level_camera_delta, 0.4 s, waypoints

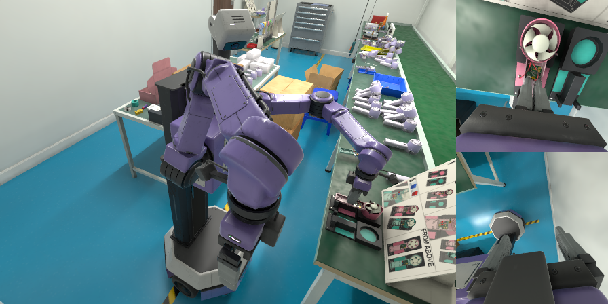R 45 377 210, 0 100 0, -50 0 -87, 94. L 500 663 593, 1 100 -1, -45 0 -89, 8. Base. Camera 720, 3 61 79, 100 -5 0

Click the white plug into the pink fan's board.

R501500501 L498480510503529501501 B500500500
